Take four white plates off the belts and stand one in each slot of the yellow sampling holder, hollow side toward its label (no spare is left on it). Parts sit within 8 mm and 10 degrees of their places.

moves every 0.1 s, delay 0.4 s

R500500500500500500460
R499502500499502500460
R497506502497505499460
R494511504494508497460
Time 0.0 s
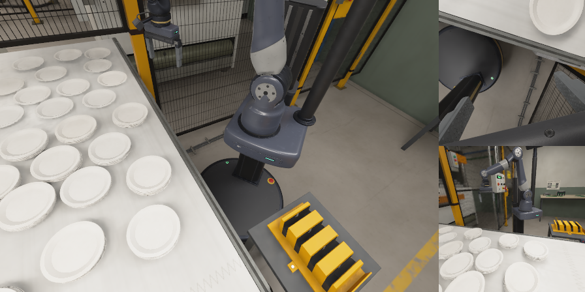C549 R453600440500600499409500542110e522501409

R492514506493510497460
R490517506491512496460
R489519507490514496460
R488520508490515496460
R488520508490516496461
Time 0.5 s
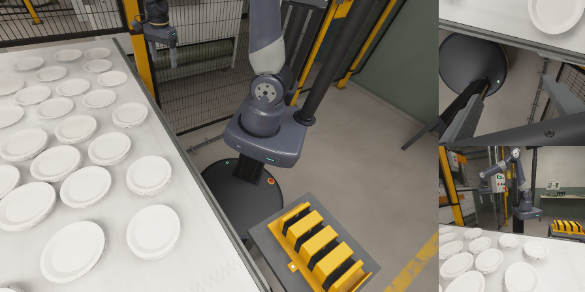C549 R451604442503600492414507551072e516504413

R488521508489516495500
R488521508489515496500
R488520508490515496500
R488520507490515496500
R488520507490515496500
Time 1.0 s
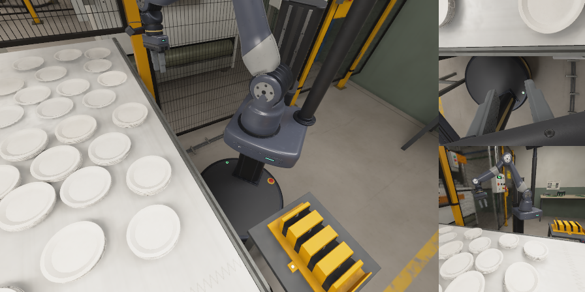C549 R444615446507595471433526570027e502514425

R488519507490515496500
R488519508489516496500
R488520508489516497500
R489520507490515497500
R489520506490515496500
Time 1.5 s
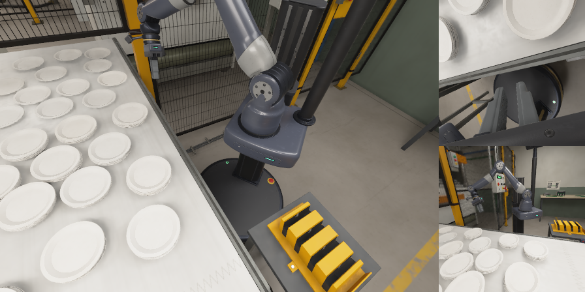C549 R437626450505587451458546578015e492527438

R489519507489515496500
R488519507489515497500
R489520505489515497500
R490519504489516496500
R491517504490515496500
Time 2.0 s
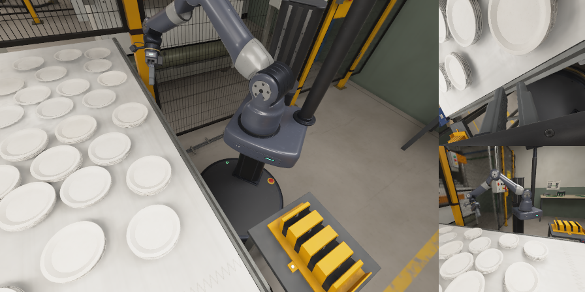C549 R430638454496575435486564575015e486543449

R492515504491513497500
R493513501493510498500
R495512498495508499500
R496508498497505499500
hold
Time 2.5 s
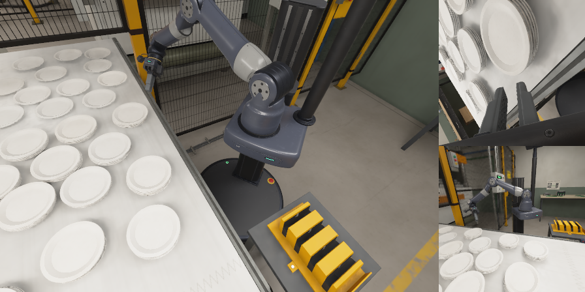C549 R424648457482562424511578561015e484557457

hold
hold
hold
hold
R501499498
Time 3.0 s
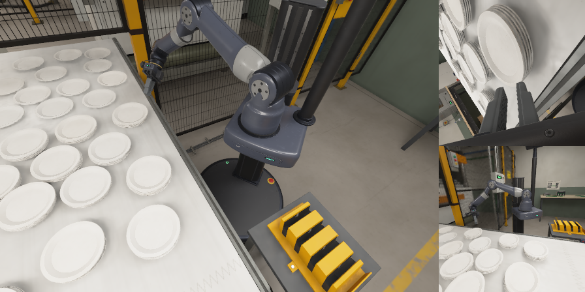C549 R423651457477559422517581556015e483561458

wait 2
R500501499501501500500
R494512499503504500500
R487522499505508499500
R485523497505509498500
R486518495504507498500
R489512494504505499500
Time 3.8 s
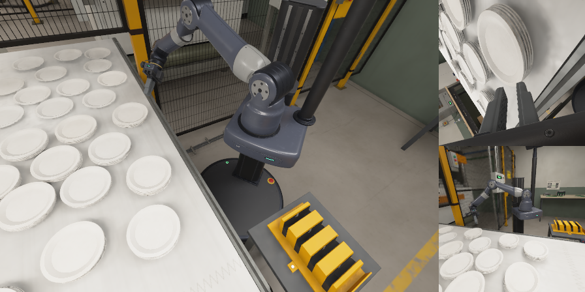C549 R422652457476560423518580557015e483561458

R493506494503503499500
R496501494
R498499494
R498497494499500501500
R498495493496500502500
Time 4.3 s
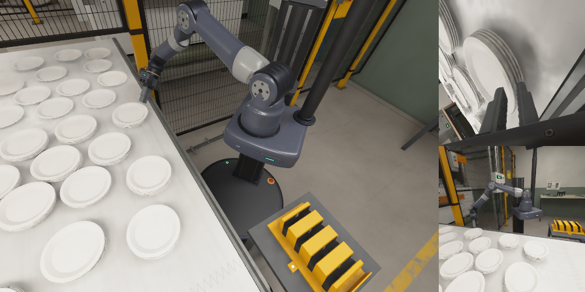C549 R415662454469566432527575560015e480563455

R498494494491500505500
R498494495486500508500
R498495495483500509500
R498495494483500509500
R498495494483500509500
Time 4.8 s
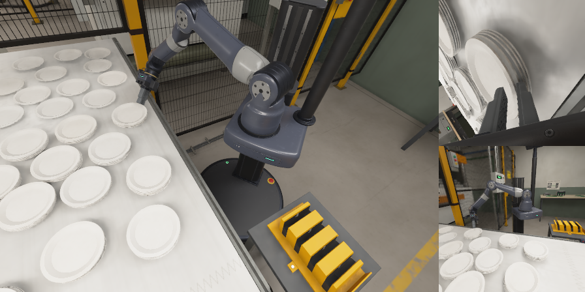C549 R414661451467563429527578557015e479564455

R498496495484500509500
R498497494486500508500
R498498494489500506500
R499499496
hold
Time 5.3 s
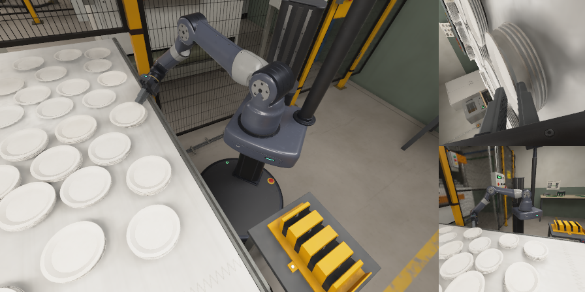C549 R413659449460532414514595529015e480580460

hold
R500499499500500500484
hold
hold
hold
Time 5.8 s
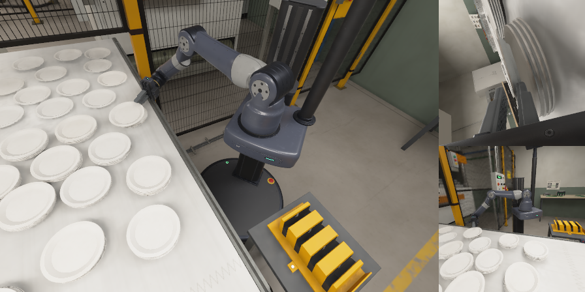C549 R412658447459518411508598517015e480586460

hold
hold
hold
hold
R501493500
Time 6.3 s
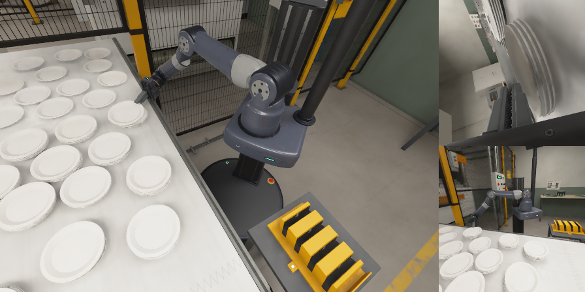C549 R412658447459518411508598517004e480586460

R502486500
R505481492501497498500
R508480482503493496500
R513480471505489494500
R518481463506486492500
R523482459508485491500
R527483457509485491500
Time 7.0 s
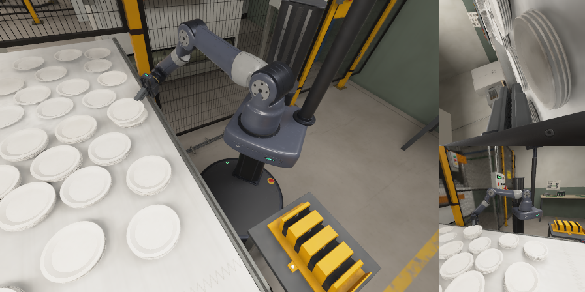C549 R414651444464521409510598519004e479577458

R530483457509486491500
R531484457509486491500
R532485456509487492500
R532486457509488493500
R533486457509487493500
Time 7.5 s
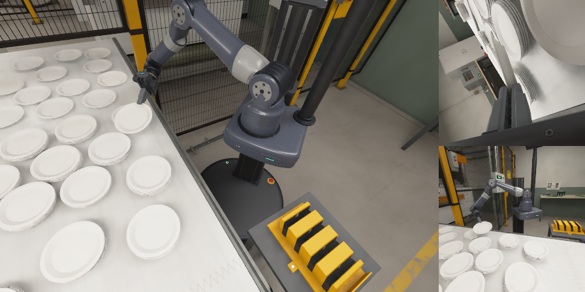C549 R427642423491539408517591537004e477553446

R533486457509487493500
R532487458509488494500
R532488458509488494500
R533489458509488495500
R534489459509488495500
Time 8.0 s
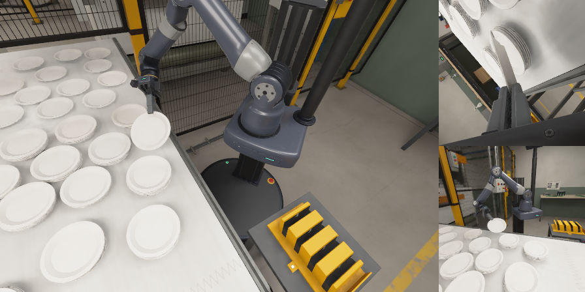C549 R446634401518554418517581557004e481533428

R534489460509488495500
R535489461509488495500
R536490462509488496500
R537490463509488496500
R538490464508488496500
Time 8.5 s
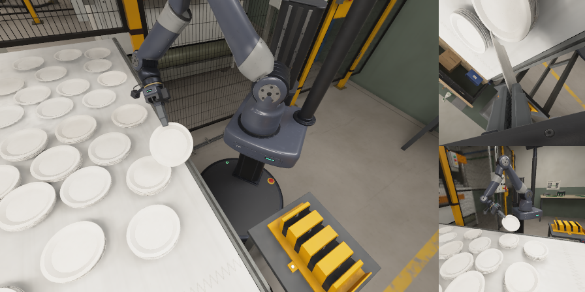C549 R465628379540565435509568573004e488519409

R538491467508489497500
R539491468508489497500
R541491469508489497500
R542492470507489498500
R543492471507490498500
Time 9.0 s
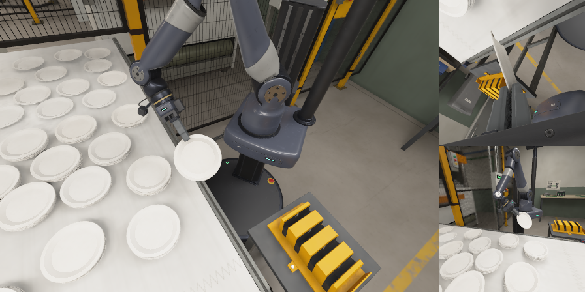C549 R486623360556571458494553584004e500510391

R544492472507490498500
R544492473507490498500
R544492474506490499500
R545492474506490499500
R544492475506490499500
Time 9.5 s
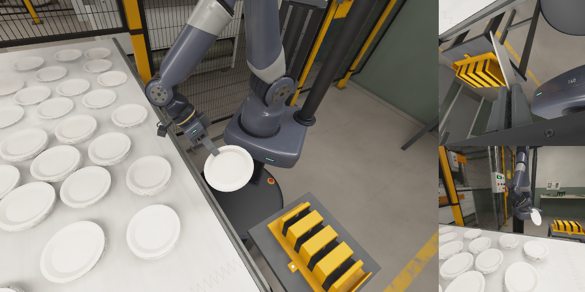C549 R511619345564574483478540589004e514505379

R544493476506490499500
R545493476505490500500
R545494477505490501500
R542495481505490501500
R537496484504491501500
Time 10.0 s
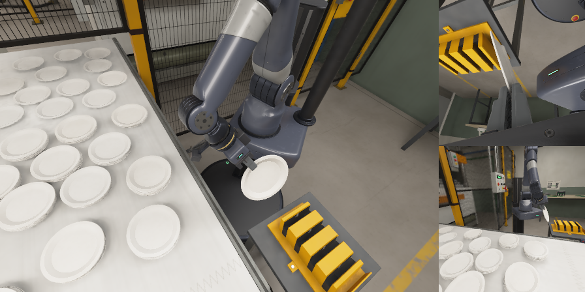C549 R536615332566575506460528587004e528503371

R530498489502493501500
R522500495501496501500
R511500498
R502500499500499500500
hold
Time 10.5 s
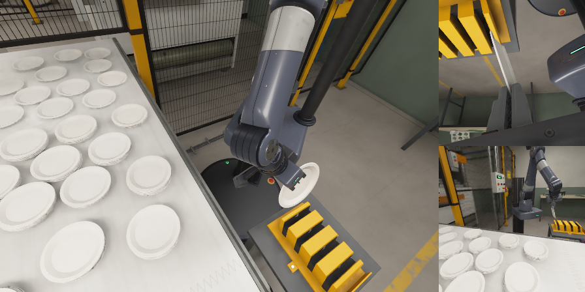C549 R559613324560576523444520580004e538503365

hold
hold
hold
hold
R499500502
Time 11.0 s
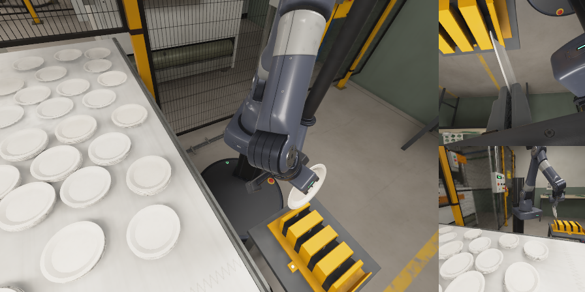C549 R562613324559577525442519579004e539504364

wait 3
R499506496501501500500
R499513492502501500500
R500516490502501500500
R501516491501501501500
R502519492501501501500
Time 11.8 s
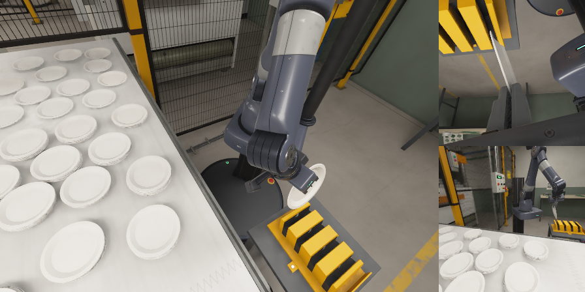C549 R561614323559577525442518580004e539504363

R503523493
R502523494
R502519495
R502515496
R501512498
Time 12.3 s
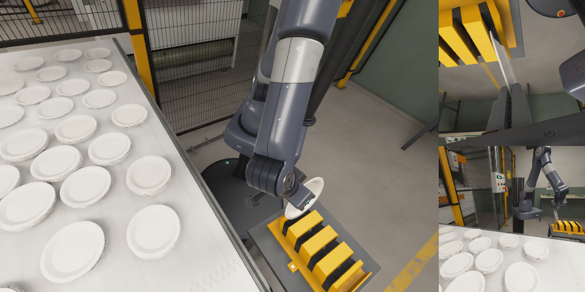C549 R563625318559576527443515581004e537510351

R501508499
R500504500500500500512
R500501501
hold
hold
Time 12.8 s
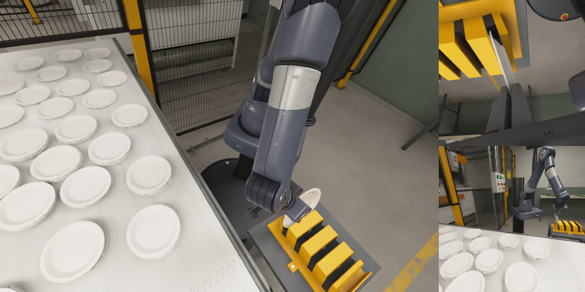C549 R564633316559576526444515581004e537515344

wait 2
R494493499
R487487497499500500500
R478486500498502499500
R469490505496504498500
R460495512494506499500
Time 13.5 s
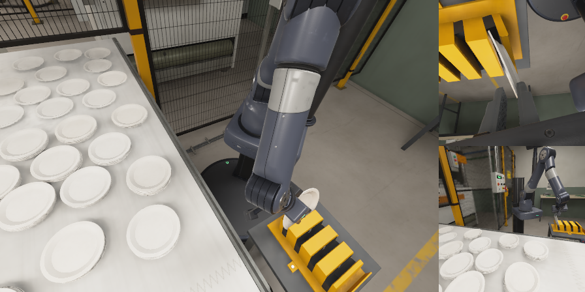C549 R563633316559576527444515581016e536515344

R455500517493507499500
R455503521492507500500
R455505524492507501500
R454506526492507501500
R455506525492506501500
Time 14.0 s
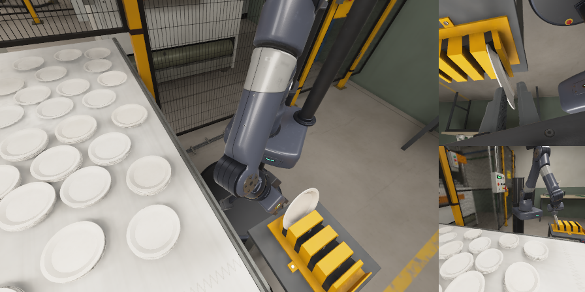C549 R544629318563577514451524584016e526512352

R456507526491506502500
R457508527491507502500
R457508528491508502500
R458509529491508502500
R459510531490508503500
